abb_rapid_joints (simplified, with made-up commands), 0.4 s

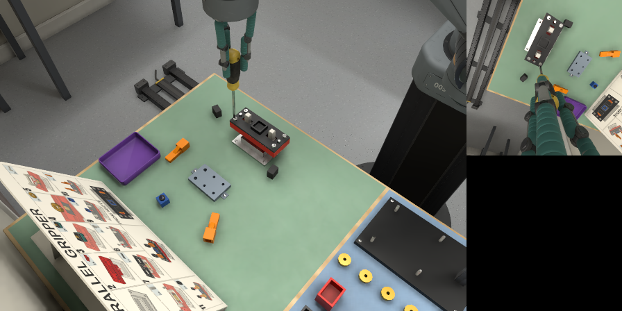R joints -12 77 38 69 -25 86 109, 399 -367 242, 1 0 -100, 33 94 0, 31. Torso joints 751. Base. Camera 840 80 809, -40 -41 -82, -69 72 -3
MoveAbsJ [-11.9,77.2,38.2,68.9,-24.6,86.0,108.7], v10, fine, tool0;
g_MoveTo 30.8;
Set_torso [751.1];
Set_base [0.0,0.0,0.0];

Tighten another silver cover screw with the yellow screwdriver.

MoveAbsJ [-9.6,74.6,37.2,69.1,-25.7,87.7,98.8], v30, fine, tool0;
g_MoveTo 22.1;
